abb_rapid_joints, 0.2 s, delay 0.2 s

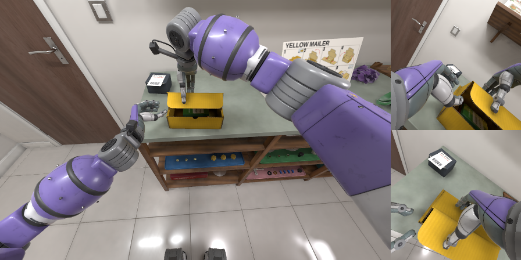R joints 108 7 -73 67 60 -91 57, 594 41 1013, -28 1 -96, 96 -1 -28, 93, tips 15 -7 124, 21 101 126, 3 101 125, -13 102 122. L joints 37 45 -36 127 -22 -50 139, 538 134 994, 70 -66 -28, -70 -70 -11, 32, tips 15 -23 124, 21 -70 125, 4 -70 125, -12 -71 122. Torso joints 438. Base. Head 0 50. Camera 160 0 1317, 64 0 -77, 0 -100 0
T_ROB_R: MoveAbsJ [108.5,6.5,-72.8,67.3,59.6,-91.1,57.2], vmax, fine, tool0;
T_ROB_R: g_MoveTo 93.4;
T_ROB_R: Set_thumb [14.9,-7.5,124.2];
T_ROB_R: Set_index [21.3,100.8,125.5];
T_ROB_R: Set_middle [3.5,101.1,125.3];
T_ROB_R: Set_ring [-12.5,101.6,122.0];
T_ROB_L: MoveAbsJ [36.5,45.0,-35.6,127.4,-21.6,-50.1,139.0], vmax, fine, tool0;
T_ROB_L: g_MoveTo 31.7;
T_ROB_L: Set_thumb [14.5,-23.4,124.2];
T_ROB_L: Set_index [21.3,-70.0,125.3];
T_ROB_L: Set_middle [4.0,-70.3,125.2];
T_ROB_L: Set_ring [-12.4,-70.7,121.8];
Set_torso [438.1];
Set_base [0.0,0.0,0.0];
Set_head [0.0,50.1];

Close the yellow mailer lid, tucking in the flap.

T_ROB_R: MoveAbsJ [108.5,6.6,-72.8,67.4,59.5,-91.1,57.2], vmax, fine, tool0;
T_ROB_R: g_MoveTo 93.0;
T_ROB_R: Set_thumb [14.8,-6.9,124.3];
T_ROB_R: Set_middle [3.6,101.2,125.3];
T_ROB_R: Set_ring [-12.5,101.8,121.9];
T_ROB_L: MoveAbsJ [36.8,58.6,-34.8,126.0,-19.7,-33.8,134.9], vmax, fine, tool0;
T_ROB_L: g_MoveTo 39.1;
T_ROB_L: Set_thumb [15.0,-20.2,124.2];
T_ROB_L: Set_index [21.3,-73.9,125.3];
T_ROB_L: Set_middle [4.0,-73.9,125.2];
T_ROB_L: Set_ring [-12.4,-73.6,121.8];
Set_base [0.1,-0.1,0.0];
